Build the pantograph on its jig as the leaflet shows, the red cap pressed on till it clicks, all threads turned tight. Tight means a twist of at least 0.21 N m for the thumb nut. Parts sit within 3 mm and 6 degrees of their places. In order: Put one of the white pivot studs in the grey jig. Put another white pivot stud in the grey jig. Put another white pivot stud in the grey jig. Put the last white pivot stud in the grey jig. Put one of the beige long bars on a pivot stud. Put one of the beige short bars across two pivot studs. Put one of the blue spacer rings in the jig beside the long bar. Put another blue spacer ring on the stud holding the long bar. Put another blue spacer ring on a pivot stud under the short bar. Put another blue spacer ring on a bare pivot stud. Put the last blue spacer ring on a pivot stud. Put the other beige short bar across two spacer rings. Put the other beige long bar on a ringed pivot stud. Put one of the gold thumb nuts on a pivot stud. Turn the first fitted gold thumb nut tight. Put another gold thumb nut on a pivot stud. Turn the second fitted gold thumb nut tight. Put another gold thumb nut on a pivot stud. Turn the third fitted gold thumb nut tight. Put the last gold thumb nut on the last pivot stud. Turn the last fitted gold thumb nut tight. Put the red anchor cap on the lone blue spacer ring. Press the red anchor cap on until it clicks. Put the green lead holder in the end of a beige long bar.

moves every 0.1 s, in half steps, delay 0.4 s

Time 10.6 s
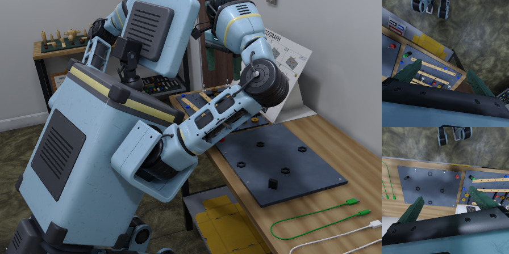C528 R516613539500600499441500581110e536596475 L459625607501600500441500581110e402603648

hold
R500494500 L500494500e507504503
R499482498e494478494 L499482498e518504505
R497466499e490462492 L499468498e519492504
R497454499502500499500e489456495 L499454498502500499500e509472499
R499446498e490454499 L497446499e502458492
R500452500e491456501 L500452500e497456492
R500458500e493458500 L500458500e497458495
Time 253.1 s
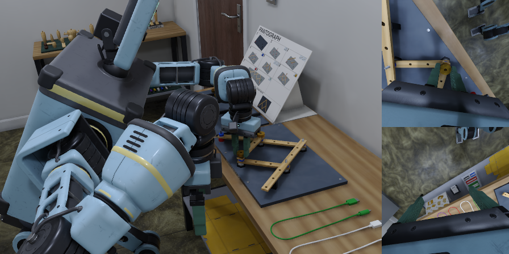C528 R493630401499600499502501600110e442608355 L525672516500600499423501563025e506631591

L500500500500610500500e501488502
L500500500500608500500
L500500500500608500500
L500500500500608500500
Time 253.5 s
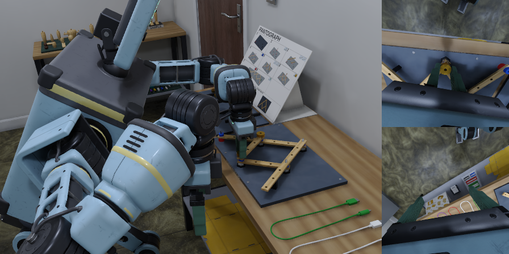C528 R493630401499600500502501600110e442608355 L525672516500600499493501600025e506629592

L500500500500608500500
L500500500500608500500e501490504
L500500500499610498500
L501500502499610498500
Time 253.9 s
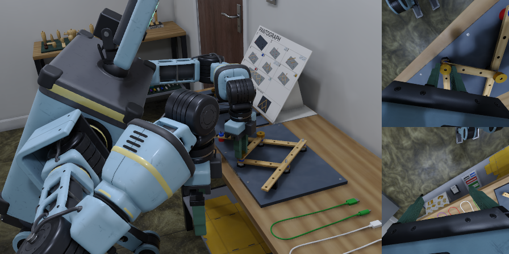C528 R493630401499600500502501600110e442608355 L525672516500600499568501574025e506627592

L501500502500608500500
L500500500500608500500e502488499
L500500500499608498500
L500500500499608498500
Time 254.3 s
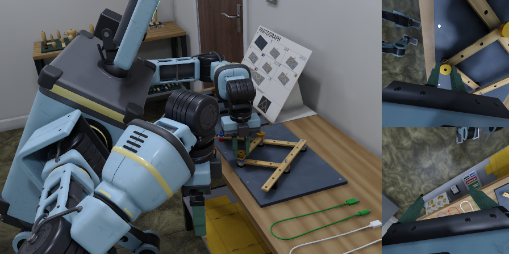C528 R493630401499600499502501600110e442608355 L525672516500600499600500501025e507626592

L500500500500608500500
L500500500502610499500
L500500500499610498500e500492500
L500500500499608498500
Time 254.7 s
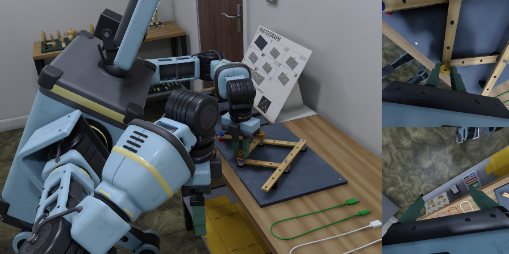C528 R493630401499600499502501600110e442608355 L525672516500600498570499428025e507625593

L500500500500608500500
L502500499500608500500
L500500500500608500500e499496503
L500500500499602498500
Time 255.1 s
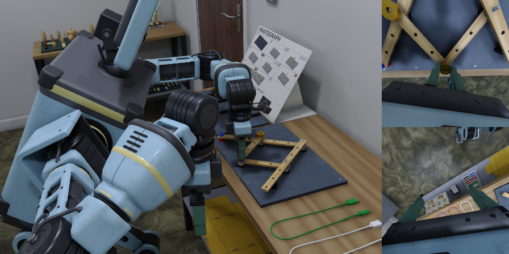C528 R494630401499600500502501600110e442608355 L525672516500600499495499400025e507624592

L500500500500564500500
L500500500500522500500
hold
hold
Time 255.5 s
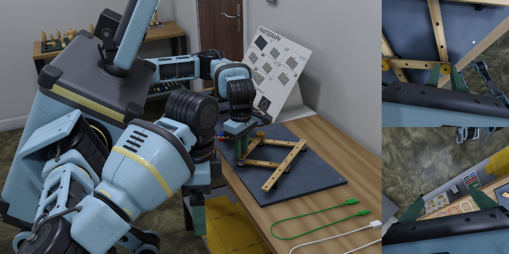C528 R493630401499600499502501600110e442608355 L525672516500600499424499435025e507624592

L500500500500456500511
L500500500500410500500e500500500
L500500500500392500500
L500500500500392500500
